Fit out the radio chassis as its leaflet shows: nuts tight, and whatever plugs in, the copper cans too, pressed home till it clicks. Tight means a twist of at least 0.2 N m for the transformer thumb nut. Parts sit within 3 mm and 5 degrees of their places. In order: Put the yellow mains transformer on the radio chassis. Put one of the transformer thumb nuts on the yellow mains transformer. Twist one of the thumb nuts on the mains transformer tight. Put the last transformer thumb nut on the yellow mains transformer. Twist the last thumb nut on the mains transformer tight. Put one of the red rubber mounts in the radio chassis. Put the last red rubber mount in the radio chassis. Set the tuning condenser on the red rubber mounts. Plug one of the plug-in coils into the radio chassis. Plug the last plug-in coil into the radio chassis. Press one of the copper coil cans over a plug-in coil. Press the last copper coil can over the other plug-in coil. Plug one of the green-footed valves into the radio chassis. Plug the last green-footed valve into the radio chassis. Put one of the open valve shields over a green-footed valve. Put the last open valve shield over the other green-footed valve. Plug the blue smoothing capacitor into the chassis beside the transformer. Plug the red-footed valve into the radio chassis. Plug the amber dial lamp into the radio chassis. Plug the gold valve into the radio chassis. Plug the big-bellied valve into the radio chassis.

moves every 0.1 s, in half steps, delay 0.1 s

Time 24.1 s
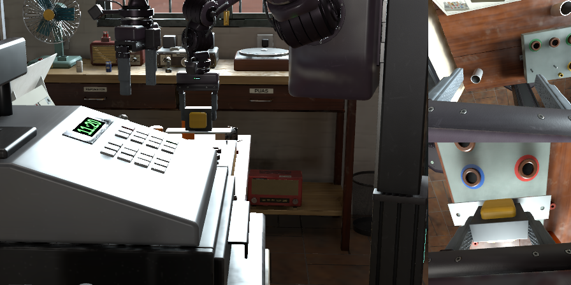C515 R487604712500600500400500507072e542502751 L460563601500600500532500595110e504473541

R502492499
R503492501
R503492501500498500500
hold
hold
hold
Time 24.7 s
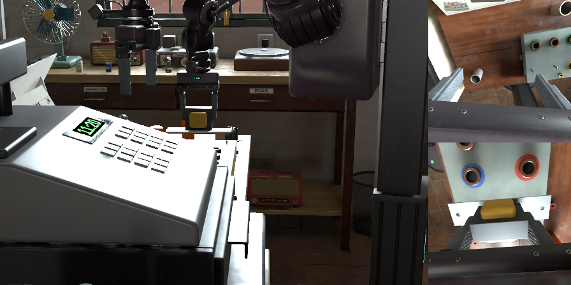C515 R487604713500600500400500506072e542502751 L460563601500600500532500595110e504473541

R503496501
R502498504
R503500505
R503500505
R503502505
R503500505e500516504
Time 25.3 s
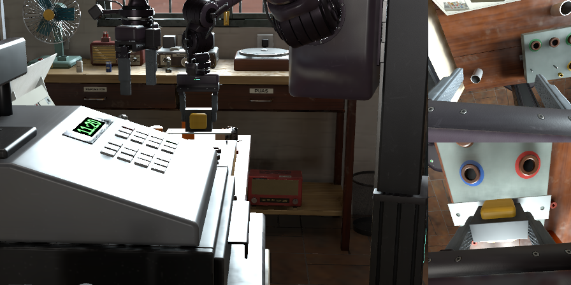C515 R487605714501600500400501506072e542503751 L460563601500600500532500595110e504473541

R503500505e502520508
R502500508e500516504
R501500506e498508501
R503500505e497506499
R503500505e501502502
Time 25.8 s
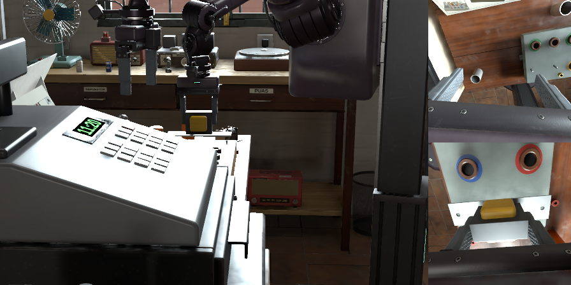C515 R487607716501600500400501506072e543507753 L460563601500600500532500595110e504473541

R503500505e497502499
R502498504e497502499
R502498504e497502499
R503500505e496500497
R503500505
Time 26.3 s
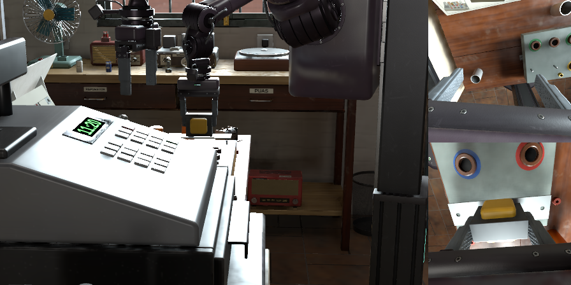C515 R487609718500600500400500506072e544508753 L460563601500600500532500595110e504473541

R504500503
R503502501
R504502498
R503502496
R504504498500500500500
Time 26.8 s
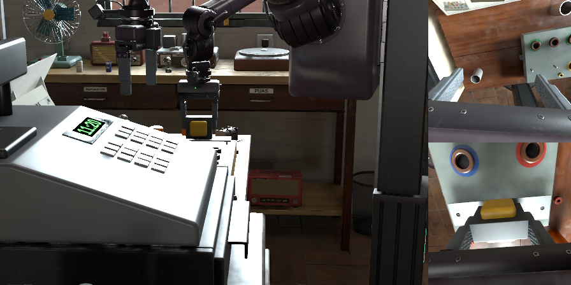C515 R487611719500600500400500506072e544508754 L460562601500600500532500595110e504473541

R504508498
R500504500
R502502499
R503502501
R503500501
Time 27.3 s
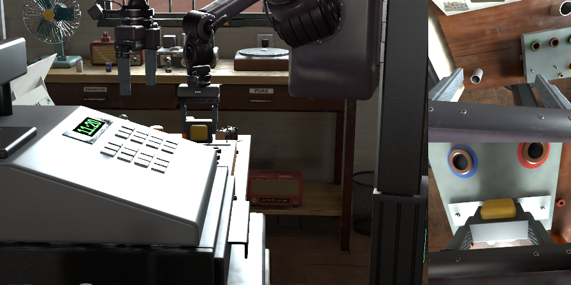C515 R487614719500600499400500506072e543510754 L460563601500600500532500595110e504473542

R503500501
hold
hold
hold
R503496501
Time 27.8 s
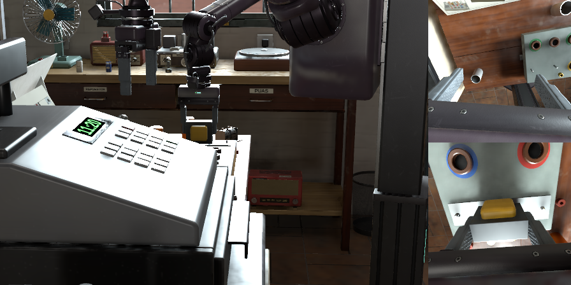C515 R487614719500600500400500506072e543510753 L460563601500600500532500595110e504473542

R503498501500502500514
R503496501500502500513
hold
hold
hold
hold
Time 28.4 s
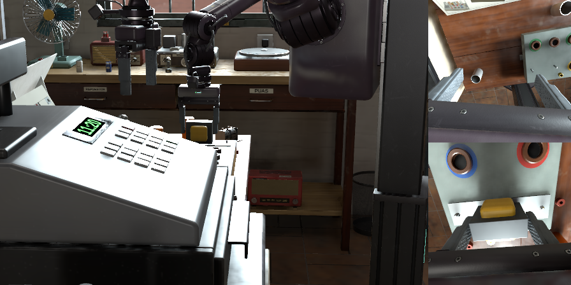C515 R487614719499600500400499506085e543510754 L460562601500600500532500595110e504473542

R504496498
R504482498
R504464498
R503444501
R504436507500500500460e515470499
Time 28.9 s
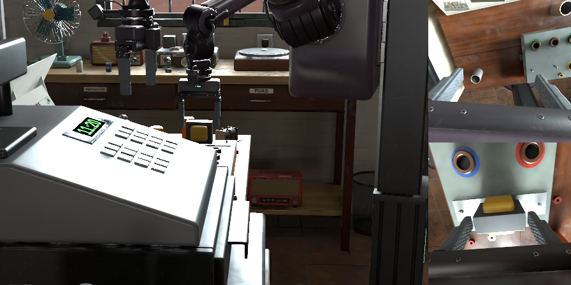C515 R487609719500600500400500507085e544508754 L460563601500600500532500595110e504473542

R514454529500508500460
R525486555499516498460
R530520568499518498500
R528546571500518500500
R529558569503518501471
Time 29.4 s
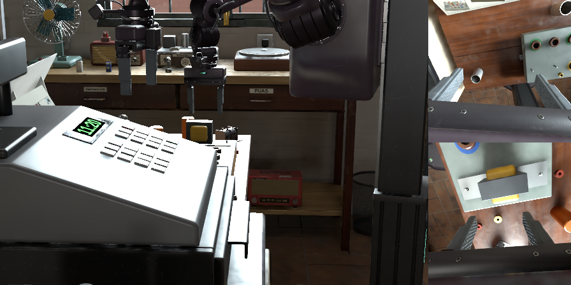C515 R492604731500600499402500518062e554507758 L460562601500600500532500595110e504473542

R527562563503518501500e527542515
R520564544500516500500e518550513
R514564526500512500500e500542504
R508554511
R502538504
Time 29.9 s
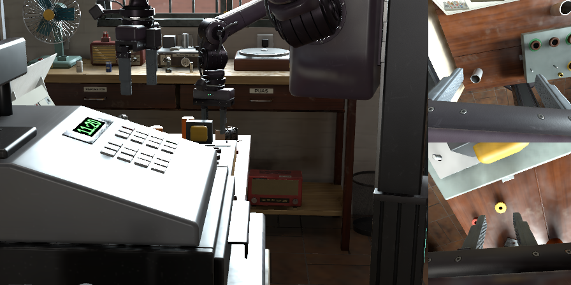C515 R497622744500600499405500532040e561518761 L460563601500600500532500595110e504473542

R502520499
hold
R501498497
hold
hold
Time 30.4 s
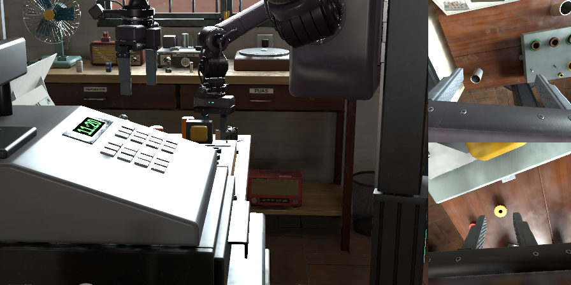C515 R497626744500600500405500531040e560520761 L460562601500600500532500595110e504473542

hold
hold
R501498497
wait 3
R500514500
R500528500e487524498
R502536499
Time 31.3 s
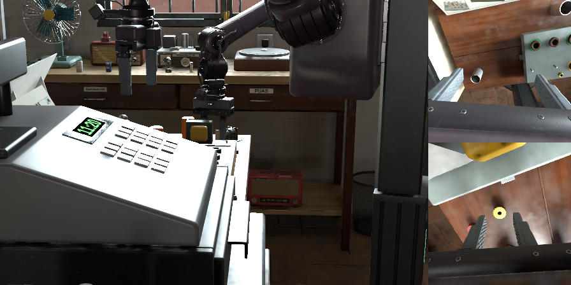C515 R496629744500600500405500531040e559521761 L460562601500600500532500595110e504473542

R502534499
R502526499
R504516500
R502508499
hold
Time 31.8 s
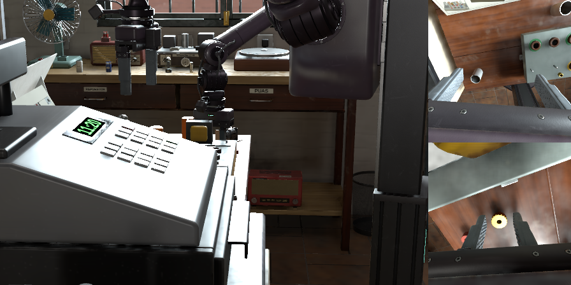C515 R496636744500600500405500531040e557525760 L460562601500600500532500595110e504473542

hold
R502496499500500500469
hold
hold
hold
hold
